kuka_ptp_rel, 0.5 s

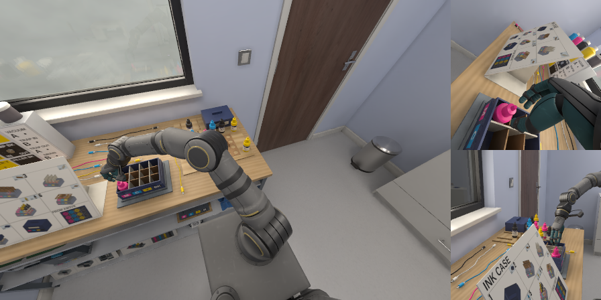R joints -22 48 35 72 -13 31 -22, 447 454 147, 2 2 -100, 34 94 3, 28, tips 13 19 105, 20 59 106, 5 59 106. Torso joints 544. Base. Camera 12 135 711, 60 -21 -78, -33 -94 0

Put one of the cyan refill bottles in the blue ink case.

PTP_REL {A1 26.36, A2 -8.84, A3 13.28, A4 17.67, A5 4.94, A6 -1.06, A7 -12.15}
GRIP(38.9)
SET_thumb({thumb_x 0.0, thumb_y -0.2, thumb_z -1.0})
SET_middle({middle_x 0.0, middle_y 1.3, middle_z -0.5})
